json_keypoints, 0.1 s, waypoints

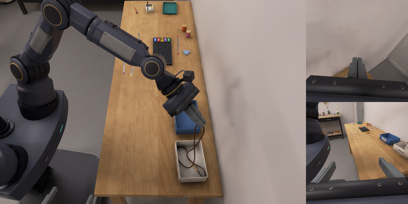R 360 -212 185, 5 95 -29, 100 -5 2, 110. L 723 32 320, 72 -41 -56, -49 -87 0, 1. Base. Camera 638 -365 926, -10 59 -80, 99 16 0
{"right": {"points": [353.4, -326.2, 220.0, 294.7, -208.6, 183.1, 424.5, -214.8, 186.1]}, "left": {"points": [636.7, 80.4, 387.4, 718.4, 22.8, 320.2, 728.4, 40.7, 320.2]}, "base": [0.0, 0.0, 0.000]}

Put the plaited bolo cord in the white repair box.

{"right": {"points": [353.4, -325.2, 220.3, 294.7, -207.6, 183.3, 424.5, -213.7, 186.3]}, "left": {"points": [644.1, 77.2, 249.2, 720.0, 22.9, 173.1, 730.0, 40.5, 173.2]}, "base": [0.8, 0.0, 0.000]}
